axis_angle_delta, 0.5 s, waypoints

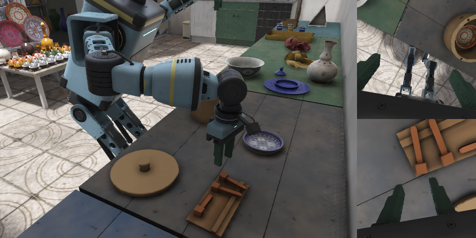R 543 -510 75, -1 0 -100, -48 -88 1, 40. L 442 129 402, 0 0 -100, 0 -100 0, 110. Base. Camera 564 -1104 514, -21 85 -48, 97 23 -1

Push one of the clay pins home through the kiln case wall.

right position: 0.4 -1.6 -1.2; rotation: -0.49 -0.45 -0.75 0.3
left position: 0.0 0.0 0.1; rotation: 0.96 -0.28 0.07 0.3
base: 0.0 0.0 0.0
